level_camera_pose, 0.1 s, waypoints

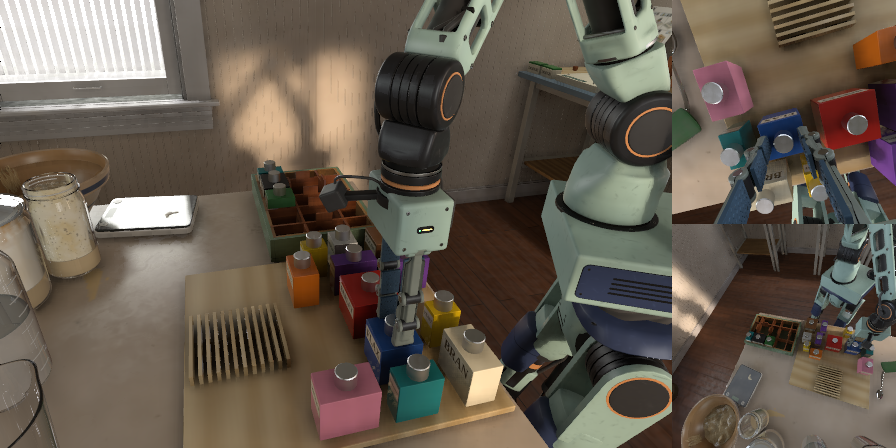R 82 385 452, 0 100 0, -27 0 96, 41. Base. Camera 480, 1 49 87, 100 -2 0
R521596363500600500473500596041 B500500500

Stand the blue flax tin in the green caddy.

R521596363500600500473500596001
